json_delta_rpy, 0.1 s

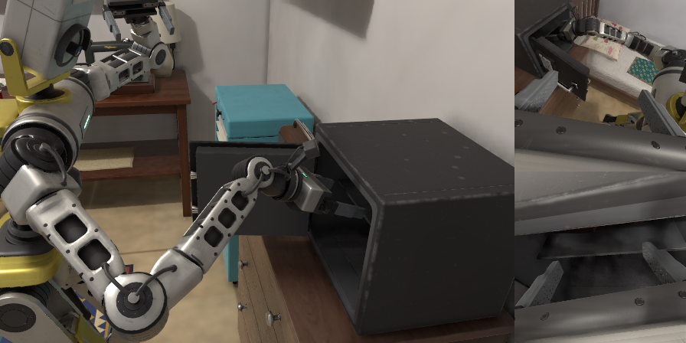R 614 -221 214, 91 15 -39, 17 -99 1, 110. L 243 115 477, 29 -80 -52, -95 -31 -4, 110. Camera 288 -920 661, 19 86 -47, 98 -20 3

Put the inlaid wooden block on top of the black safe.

{"right": {"position": {"x": -0.1, "y": 0.4, "z": -5.8}, "rotation": {"roll": 0.0, "pitch": 1.8, "yaw": 3.3}}}
